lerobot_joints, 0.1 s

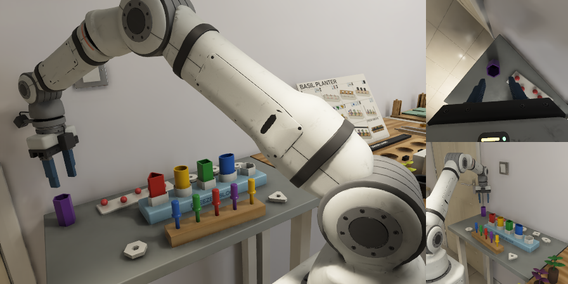R joints -25 46 66 0 68 -18, 667 284 127, 0 -1 -100, 68 -73 0, 51. Torso joints 452. Base. Camera -94 346 409, 78 -54 -31, -58 -81 -6
{"j1.pos": -25.2, "j2.pos": 45.9, "j3.pos": 66.0, "j4.pos": -0.3, "j5.pos": 68.4, "j6.pos": -17.5, "grip.pos": 47, "t1.pos": 452.5, "forward.pos": 0.0, "left.pos": 0.0, "turn_left.pos": 0.0}

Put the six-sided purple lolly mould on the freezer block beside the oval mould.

{"j1.pos": -26.0, "j2.pos": 48.3, "j3.pos": 64.8, "j4.pos": -0.2, "j5.pos": 66.9, "j6.pos": -14.8, "grip.pos": 47, "t1.pos": 452.6, "forward.pos": 0.0, "left.pos": 0.0, "turn_left.pos": 0.0}
